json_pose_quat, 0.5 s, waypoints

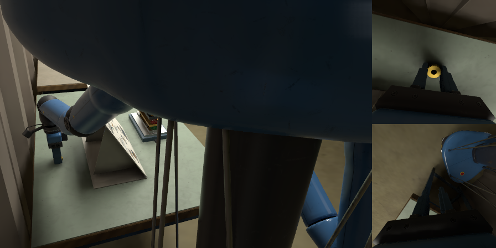R 293 -116 80, 11 5 -99, -97 24 -9, 26. L 484 651 16, 0 0 -100, 85 52 0, 32. Base. Camera -460 61 691, 89 9 -44, 12 -99 5
{"right": {"position": [0.293, -0.116, 0.080], "rotation": [0.058, -0.616, 0.785, -0.014], "gripper": 0.026}, "left": {"position": [0.484, 0.651, 0.016], "rotation": [0.001, 0.488, 0.873, -0.001], "gripper": 0.032}, "base": [0.000, 0.000, 0.000]}

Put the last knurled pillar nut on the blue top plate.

{"right": {"rotation": [0.057, -0.617, 0.785, -0.015]}, "left": {"position": [0.500, 0.650, 0.087], "rotation": [0.002, 0.442, 0.897, 0.004], "gripper": 0.000}}
